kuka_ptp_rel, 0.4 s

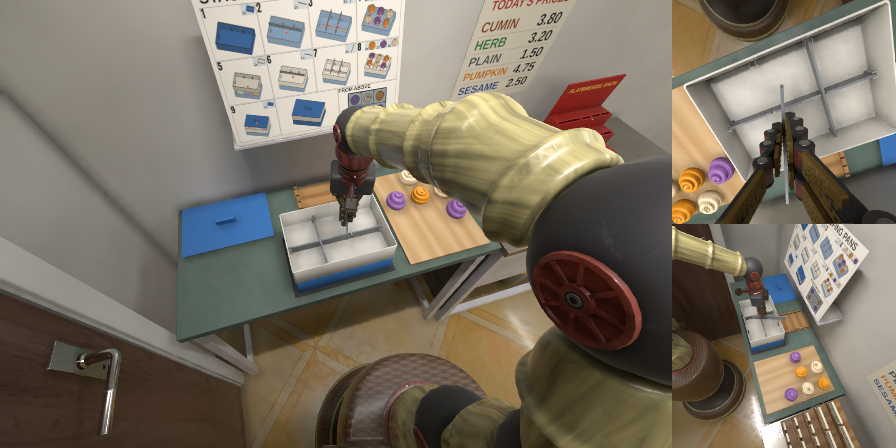R joints -18 -9 27 103 0 54 21, 484 148 179, 8 3 -100, 6 100 3, 3. Torso joints 58. Base. Camera 47 191 769, 57 -2 -82, -3 -100 0

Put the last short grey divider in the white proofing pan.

PTP_REL {A1 1.62, A2 -1.99, A3 0.04, A4 2.63, A5 0.12, A6 2.62, A7 -16.74}
GRIP(0.0)
